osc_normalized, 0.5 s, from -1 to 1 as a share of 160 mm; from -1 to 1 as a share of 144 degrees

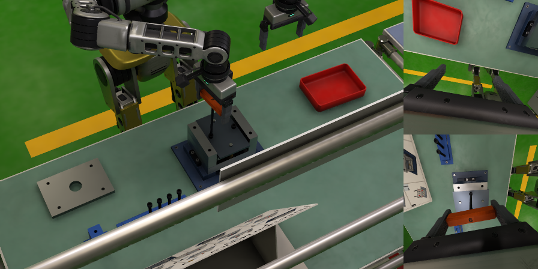R 488 -95 1162, 0 0 -100, -100 -6 0, 89. L 370 221 1134, 0 0 -100, -11 -99 0, 110. Base. Camera 1295 -699 2374, -49 35 -80, 56 83 2

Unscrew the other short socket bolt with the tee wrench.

[0.001, 0.001, -0.027, 0.000, 0.000, -0.005, -0.44, 0.000, 0.000, 0.000, 0.000, 0.000, 0.000, -1.00, 0.000, 0.000, 0.000]
